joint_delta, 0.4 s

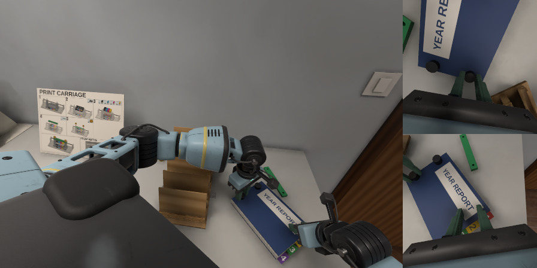R joints 58 20 -62 93 -140 65 12, 516 -4 47, 37 41 -83, 74 -67 0, 31. L joints 78 33 -78 86 -112 84 -53, 505 187 46, -1 -1 -100, -97 25 0, 24. Torso joints 484. Base. Head 40 38. Camera 122 55 619, 60 50 -62, 64 -77 0

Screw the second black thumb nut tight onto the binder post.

R499499499497503499499499 L531507452506526469040476 B500500500
